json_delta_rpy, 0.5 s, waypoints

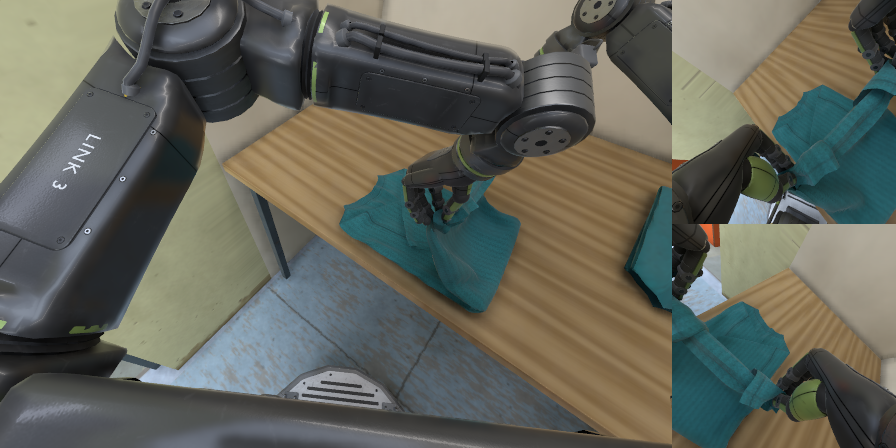R 569 -259 192, -15 -23 -96, 41 87 -27, 0, tips 15 37 125, 22 52 126, 4 52 127, -13 47 122, -28 49 110. L 385 -132 191, -14 -21 -97, -71 -66 25, 2, tips 16 -34 124, 21 -50 125, 4 -52 126, -13 -47 122, -27 -49 110. Base. Head 6 54. Camera 96 4 541, 58 6 -81, 10 -100 0

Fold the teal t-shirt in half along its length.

{"right": {"position": {"x": 14.9, "y": 20.1, "z": -32.6}, "rotation": {"roll": 0.7, "pitch": -0.4, "yaw": -0.5}, "thumb": {"thumb_x": 6.2, "thumb_y": 46.8, "thumb_z": -27.9}, "index": {"index_x": -4.1, "index_y": -27.7, "index_z": -14.1}, "middle": {"middle_x": 1.2, "middle_y": -15.9, "middle_z": -8.5}, "little": {"little_x": 0.1, "little_y": 0.4, "little_z": 0.0}}, "left": {"position": {"x": 16.1, "y": 24.6, "z": -32.5}, "rotation": {"roll": 0.4, "pitch": -0.4, "yaw": 0.0}, "grip": 0.00, "thumb": {"thumb_x": 5.8, "thumb_y": -44.7, "thumb_z": -25.0}, "index": {"index_x": -3.2, "index_y": 26.2, "index_z": -14.1}, "middle": {"middle_x": 0.9, "middle_y": 15.4, "middle_z": -8.1}, "ring": {"ring_x": 0.0, "ring_y": -0.4, "ring_z": -0.1}, "little": {"little_x": 0.1, "little_y": 0.0, "little_z": 0.0}}, "base": {"forward": 0.1, "left": 0.2, "turn_left": 0.0}}
